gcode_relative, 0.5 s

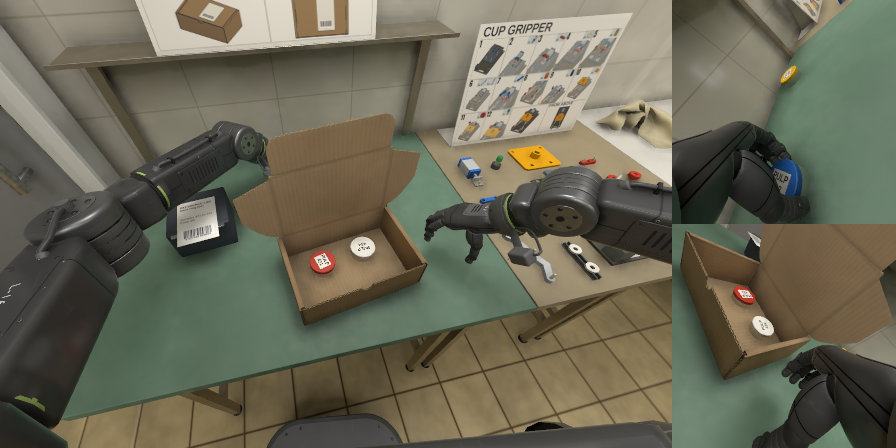R 414 -240 922, -1 0 -100, 70 71 -1, 69, tips 13 -1 104, 18 80 105, 3 80 105, -11 80 102, -24 80 90. L 716 87 868, 16 0 -99, -74 66 -12, 41, tips 14 -12 104, 18 -63 105, 3 -67 105, -11 -65 102, -23 -61 92. Base. Camera 130 -7 1356, 63 -5 -77, -7 -100 0

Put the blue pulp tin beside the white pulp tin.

T1 G91 G1 X0.0 Y0.0 Z0.0 A0.0 B0.0 C0.0 S68.4
T2 G91 G1 X-8.5 Y3.0 Z50.7 A0.0 B0.1 C-1.0 S26.5
T2 M100 (thumb) -1.4 5.8 1.6
T2 M100 (index) -0.1 -2.9 0.4
T2 M100 (middle) 0.4 -1.1 0.1
